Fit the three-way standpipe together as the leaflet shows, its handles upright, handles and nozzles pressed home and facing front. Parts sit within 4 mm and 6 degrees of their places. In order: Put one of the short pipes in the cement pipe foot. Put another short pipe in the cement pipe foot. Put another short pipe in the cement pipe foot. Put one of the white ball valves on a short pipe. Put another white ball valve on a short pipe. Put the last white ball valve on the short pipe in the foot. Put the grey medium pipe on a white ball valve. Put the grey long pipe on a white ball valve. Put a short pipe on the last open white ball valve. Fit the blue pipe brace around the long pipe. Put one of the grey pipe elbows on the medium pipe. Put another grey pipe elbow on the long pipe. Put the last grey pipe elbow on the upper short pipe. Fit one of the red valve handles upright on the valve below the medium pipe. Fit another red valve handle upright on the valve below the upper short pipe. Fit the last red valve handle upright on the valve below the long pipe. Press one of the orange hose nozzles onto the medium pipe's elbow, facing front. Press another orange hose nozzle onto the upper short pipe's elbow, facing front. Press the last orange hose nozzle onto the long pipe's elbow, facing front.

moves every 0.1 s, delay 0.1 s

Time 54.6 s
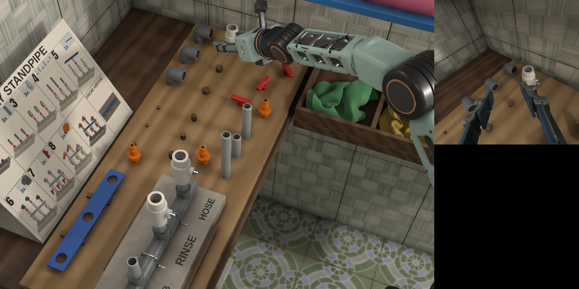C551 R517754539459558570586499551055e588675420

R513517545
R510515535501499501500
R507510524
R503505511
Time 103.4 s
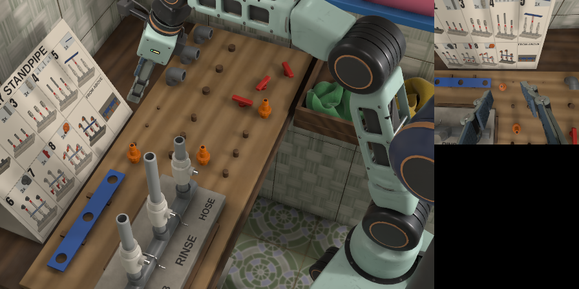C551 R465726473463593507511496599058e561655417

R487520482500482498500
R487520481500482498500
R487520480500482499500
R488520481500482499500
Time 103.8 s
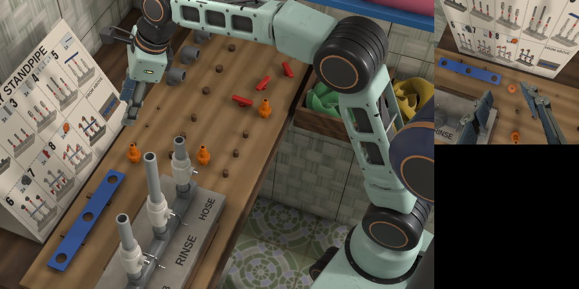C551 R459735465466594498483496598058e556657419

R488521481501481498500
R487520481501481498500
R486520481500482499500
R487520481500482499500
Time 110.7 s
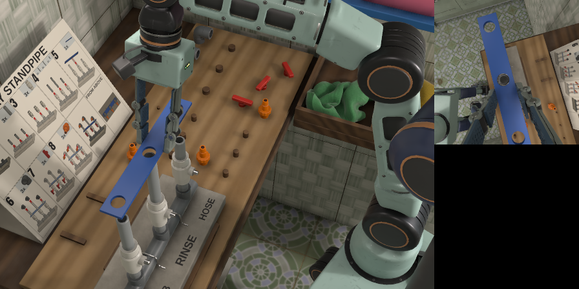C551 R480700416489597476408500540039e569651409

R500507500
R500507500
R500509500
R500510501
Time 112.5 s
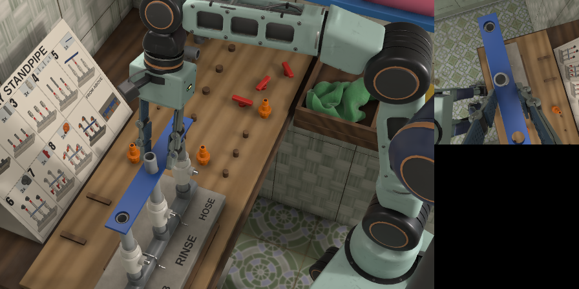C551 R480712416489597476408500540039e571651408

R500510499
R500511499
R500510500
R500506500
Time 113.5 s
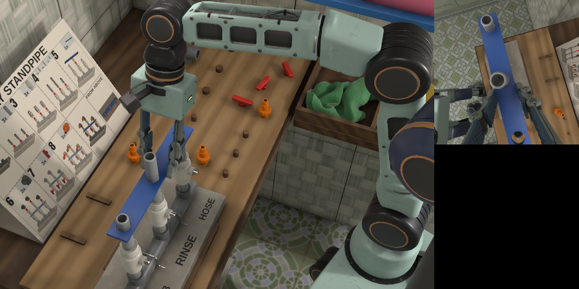C551 R480718416489597476408500540039e571651408

R500509500
R500508500
R500507500
R500508500
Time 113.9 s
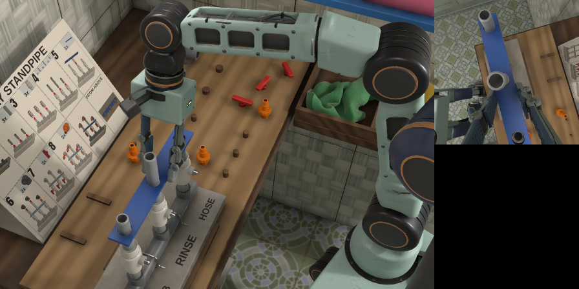C551 R480722416490597476408500540039e571651408

R500511500
R500514500
R500515500
R500515500
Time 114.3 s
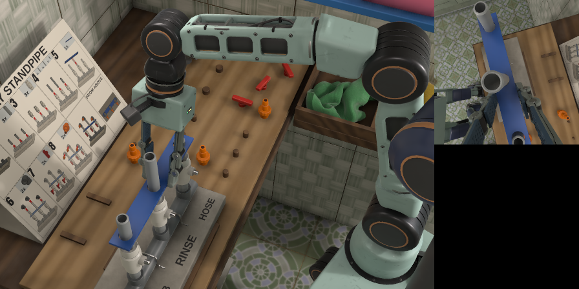C551 R480726416490597476408500540039e570651408

R500515500
R500514500
R500508500
R500503500
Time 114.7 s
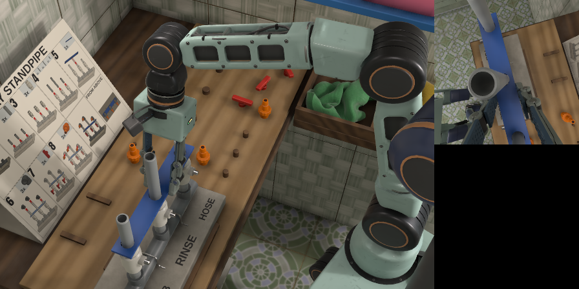C551 R480733416490597476408501540039e570651409

R500500500501500500500
hold
hold
hold
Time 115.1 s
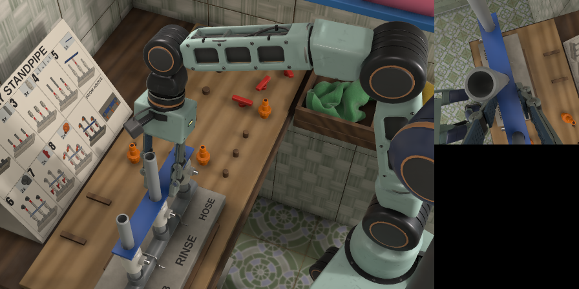C551 R479733416490597476408500540039e570651409

hold
hold
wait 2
R500501500500500500519
hold
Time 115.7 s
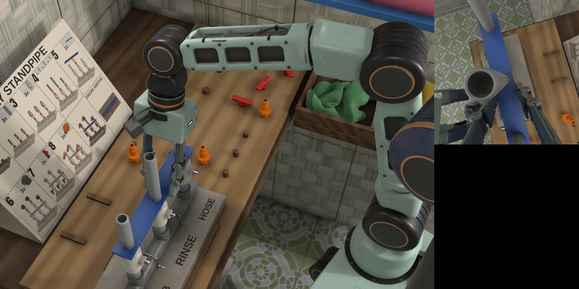C551 R479733416490597477408500540039e570651409

hold
hold
hold
hold
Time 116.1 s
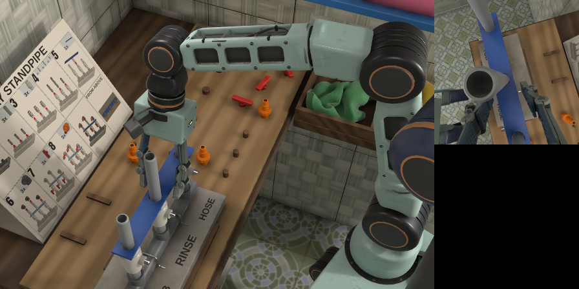C551 R479733416490597476408500540058e570651409

R501493501
R501480503
R502468505
R503462508500501500500
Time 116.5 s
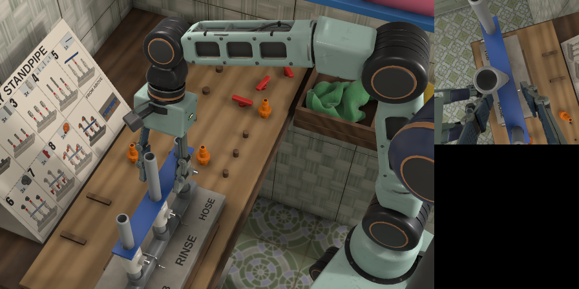C551 R480728417490597477408500540058e570651408

R505463517500505502500
R509473530499510504500
R512481541497515506500
R512488545497516507500
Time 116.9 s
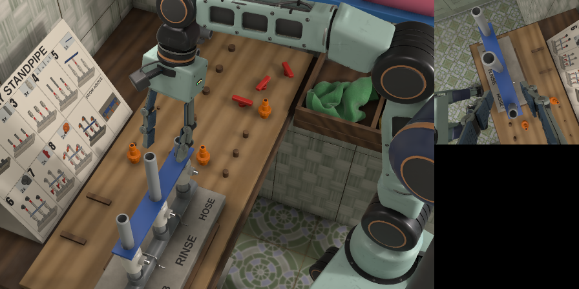C551 R483714427483596477413497550058e574650407

R511493544498516507500
R508498543498517507500
R505503542497517507500
R502508542497517508500
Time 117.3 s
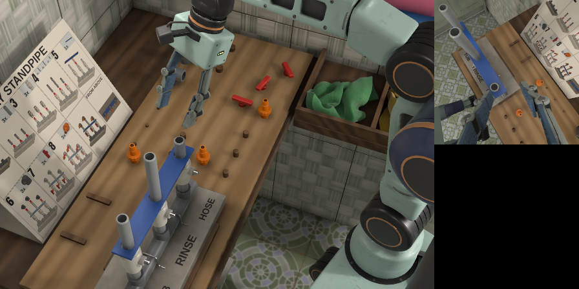C551 R488711446467592480429490570058e580649407

R498514540498517508492
R495519537498517508500
R491524536497517508500
R488529536497517508500
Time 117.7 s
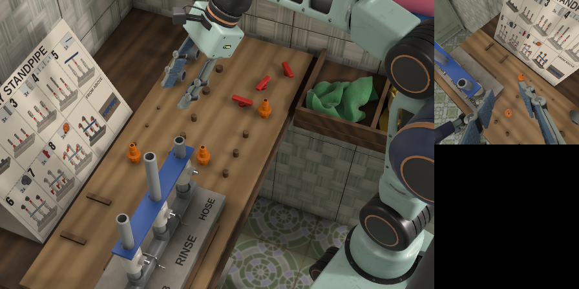C551 R487718462452587486450486586050e581649408

R487533535497516508500
R489533535497516508500
R491533537497517508500
R493534540498517508500
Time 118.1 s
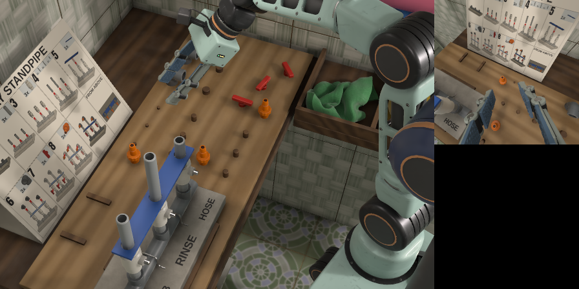C551 R482732478440579495474487596050e577651414

R495534542498517508500
R498533543497516508500
R500532544497516508500
R501532544498516508500
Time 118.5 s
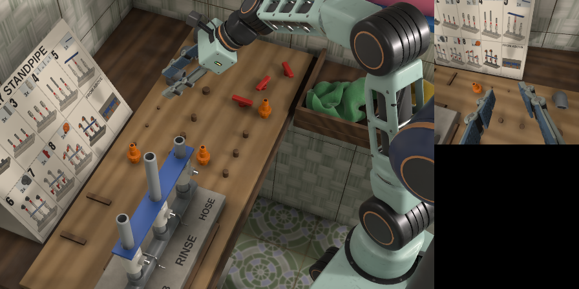C551 R481746497431572507500490599050e572654424

R502530543498515508500e488514528
R504530544498515508500
R505529545498515507500
R505527542498514507500
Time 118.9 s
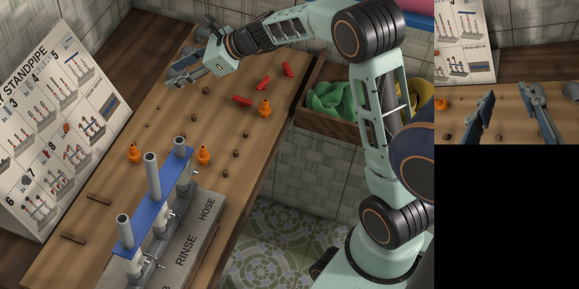C551 R483760516426564521523495597050e567660437

R504524537498512506500
R503517528499509505500
R501509516499506503500
R500503507
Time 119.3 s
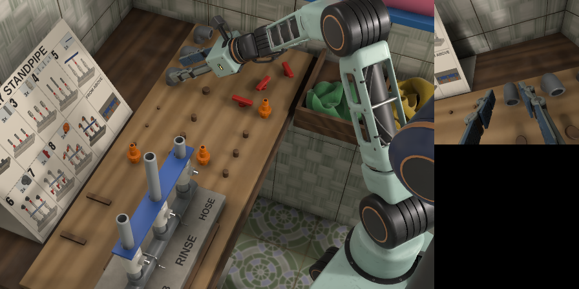C551 R485769530425559531539500592050e565668449

hold
hold
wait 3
R499500499
hold
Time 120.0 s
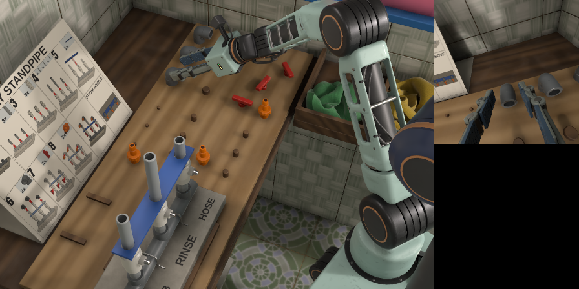C551 R485769531426558532540500592050e564668450

hold
hold
R495507501501499501500
R490514503502499502500
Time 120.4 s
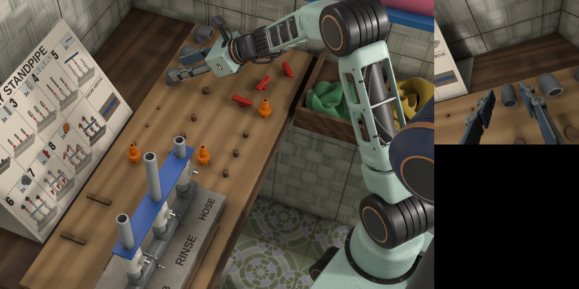C551 R485769531426558532540500592050e564668450

R488518505
R490516505
R492513504
R495509502
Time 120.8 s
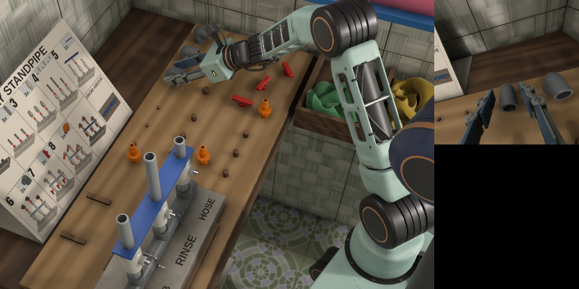C551 R480776533424557532539500592050e561674455

hold
R499501501
hold
R500500500500500500460
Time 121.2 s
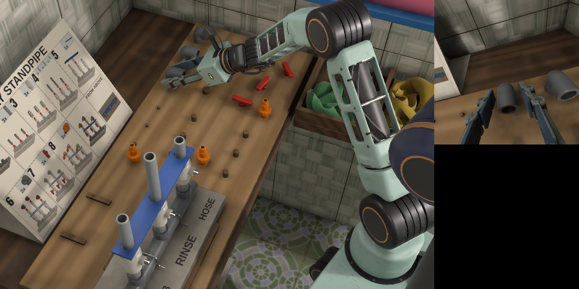C551 R479778533424557533539499592050e560675456

R500499500500500500460
R500499500500500500460
R500500500500500500462
hold
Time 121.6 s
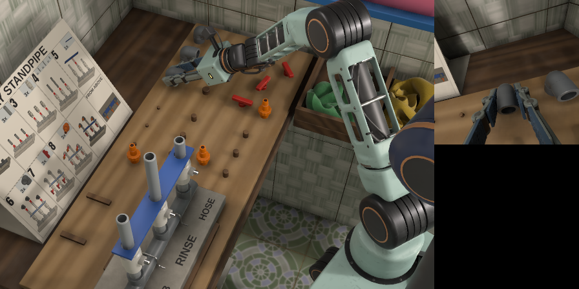C551 R479778533424557533539499592032e560675456

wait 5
R501500500
hold
hold
hold
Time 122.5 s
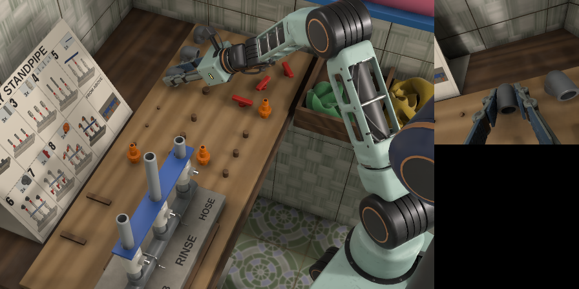C551 R479778533424557532539500592032e560675456

R500487500
R499473499
R497464490
R493464480
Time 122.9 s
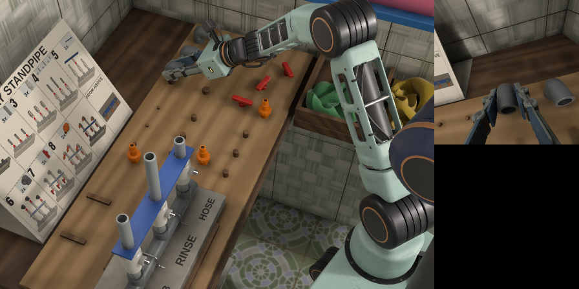C551 R479771533424557533539499592032e561672454

R488469468
R486476460
R484480456
R484481456
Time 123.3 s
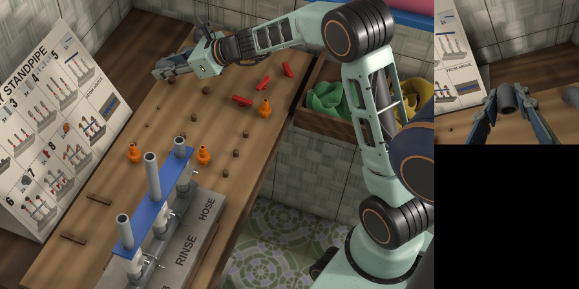C551 R474758518424557533539499592032e564663441

R484483457
R484484461
R488487470
R492491480
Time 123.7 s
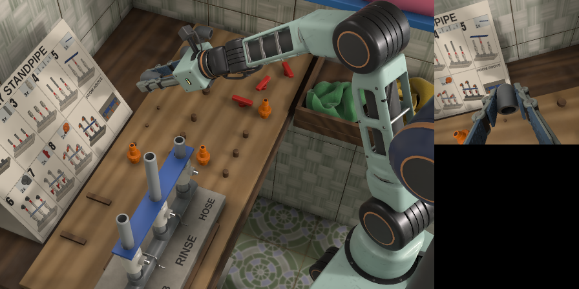C551 R466751501424556533539499592032e566657429

R495496489
hold
hold
hold
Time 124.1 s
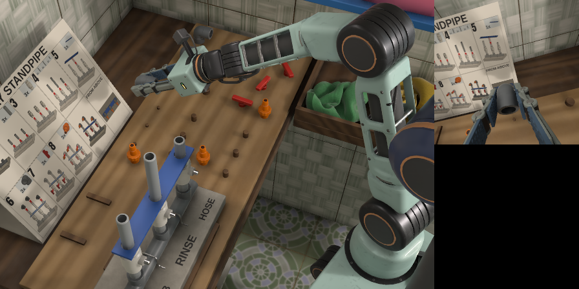C551 R465749497424557533539499592032e567655426

B499500500
B493496500
B483489500
B472481500
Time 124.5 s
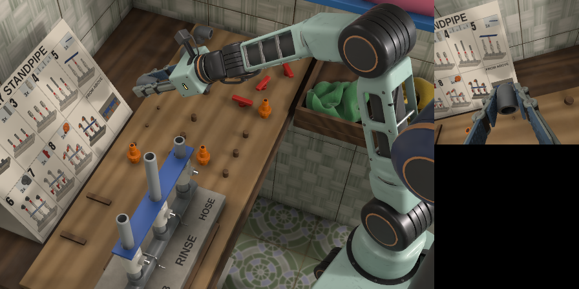C551 R466750497424557533539499592032e568656425

B462475500
B455471500
B451468500
B452468500
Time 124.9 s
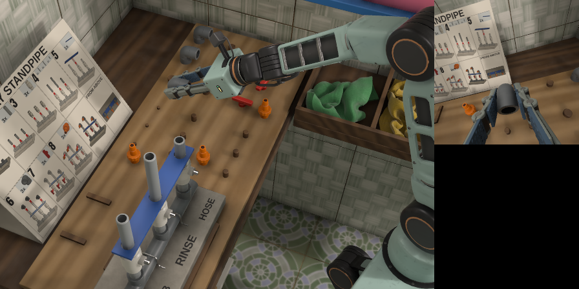C551 R490749494424556533539499592032e592655422

B456471501
B464476501
B473483500
B484490500
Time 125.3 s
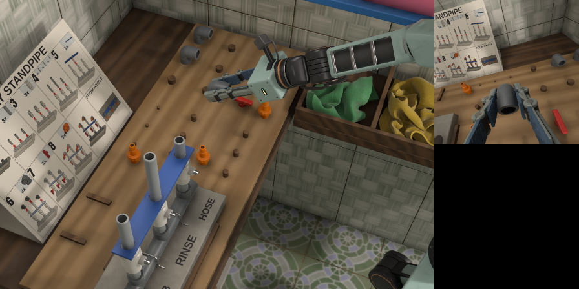C551 R510749492424556532539499592032e612655420

hold
hold
hold
hold
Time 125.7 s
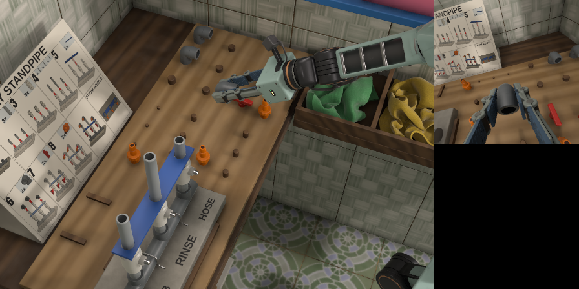C551 R511749491424557532539499592032e614655420

hold
R496488491
R491474480
R488463471
